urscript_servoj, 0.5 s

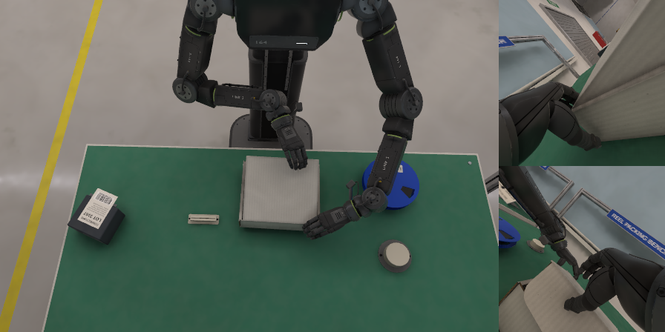R joints 13 20 -67 122 -34 -59 56, 399 66 147, 51 24 -83, 75 35 56, 46, tips 13 6 105, 18 64 105, 3 64 105, -11 64 102, -23 66 92. L joints 39 32 -52 60 -60 45 95, 575 123 50, 15 -43 -89, -38 81 -45, 64, tips 13 -1 105, 18 -77 105, 4 -78 105, -11 -78 102, -23 -78 91. Torso joints 826. Base. Camera 891 -56 1194, -41 -3 -91, -4 100 -1
servoj([0.2268, 0.3566, -1.1624, 2.1294, -0.5936, -1.0379, 0.9752]) # right
rq_move(111) # right
set_thumb([0.013, 0.006, 0.105]) # right
set_index([0.018, 0.064, 0.105]) # right
set_middle([0.003, 0.064, 0.105]) # right
set_ring([-0.011, 0.064, 0.102]) # right
set_little([-0.023, 0.066, 0.092]) # right
servoj([0.6752, 0.5509, -0.9142, 1.0453, -1.0415, 0.7822, 1.6566]) # left
rq_move(53) # left
set_thumb([0.013, -0.001, 0.105]) # left
set_index([0.018, -0.077, 0.105]) # left
set_middle([0.004, -0.078, 0.105]) # left
set_ring([-0.011, -0.078, 0.102]) # left
set_little([-0.023, -0.078, 0.091]) # left
set_torso([0.826])
set_base([0.000, 0.000, 0.0000])

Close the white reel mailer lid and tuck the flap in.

servoj([0.2742, 0.3380, -1.1420, 2.1234, -0.4612, -1.1014, 0.9100]) # right
rq_move(161) # right
set_thumb([0.009, 0.020, 0.104]) # right
set_index([0.018, 0.064, 0.106]) # right
set_middle([0.003, 0.063, 0.105]) # right
set_ring([-0.011, 0.063, 0.102]) # right
servoj([0.6751, 0.5498, -0.9148, 1.0427, -1.0417, 0.7873, 1.6515]) # left
rq_move(56) # left
set_index([0.020, -0.074, 0.105]) # left
set_ring([-0.011, -0.077, 0.102]) # left
set_little([-0.023, -0.078, 0.090]) # left
set_base([0.000, 0.000, -0.0001])
